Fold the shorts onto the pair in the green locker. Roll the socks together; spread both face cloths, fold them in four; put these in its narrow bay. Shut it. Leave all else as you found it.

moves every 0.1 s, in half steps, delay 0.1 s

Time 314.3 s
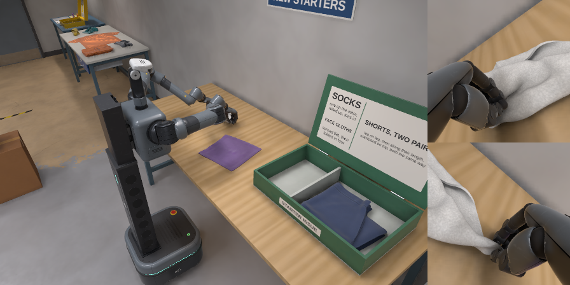C535 R515760695500600500584500555000t517543621i525558624m506558624r487553621e494692591 L482761733504600504431505428000t515448618i524446623m506444623r487447621e381673710

R500452497 L503450500497506503500t501509506i500500502m500502502r500505500
R500480500 L502480499t501507505i500502501
Lt501505503i499506500m500505500r500499500
Lt502489496i499509497m500505498r500498500
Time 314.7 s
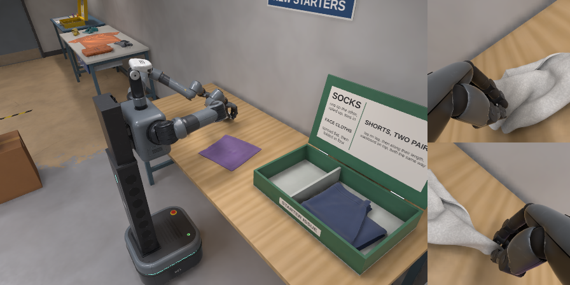C535 R515754694500600500584500555000t517543621i525558624m506558624r487553621e495689590 L482755733502600502429503430000t516456624i524445626m506446625r487451621e380670710

Lt501498499i500504498m500502499
Lt501500500i500503499
Lt501499500i500504499
Lt501497499m500502499
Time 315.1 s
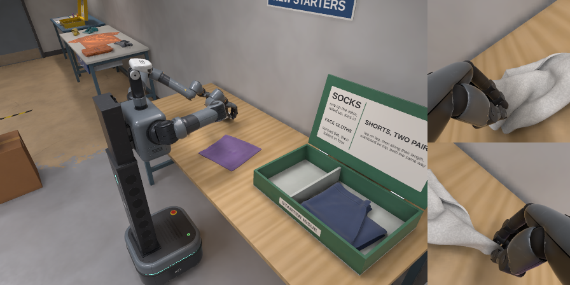C535 R515754694500600500584500555000t517543621i525558624m506558624r487553621e495689590 L482755733502600502429503430000t516457624i524447625m506447625r487449621e380670710

Lt501498499i500503499
hold
hold
Lt501497499
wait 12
R498486504 L492492499499502498500t501498499i500502499
R496470508 L483482499499504496500t500500499i500501499m500501500r500499500
